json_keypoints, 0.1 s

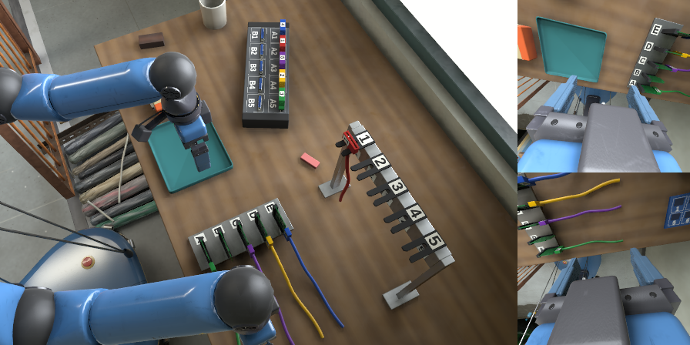R 480 -386 185, 0 0 -100, 0 -100 0, 94. L 526 -15 185, 1 0 -100, 0 -100 0, 94. Base. Camera 454 -494 966, 19 41 -89, 90 -44 -1
{"right": {"points": [479.7, -385.8, 305.2, 480.3, -328.9, 185.1, 480.3, -442.9, 185.2]}, "left": {"points": [525.6, -15.3, 305.2, 526.2, -72.3, 185.3, 526.1, 41.7, 185.2]}, "base": [0.0, 0.0, 0.000]}

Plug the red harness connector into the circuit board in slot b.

{"right": {"points": [486.6, -382.1, 302.5, 486.4, -325.6, 182.3, 486.4, -439.6, 182.7]}, "left": {"points": [532.6, -11.6, 301.1, 532.5, -69.1, 181.4, 532.4, 44.9, 180.9]}, "base": [20.9, -0.8, -0.044]}
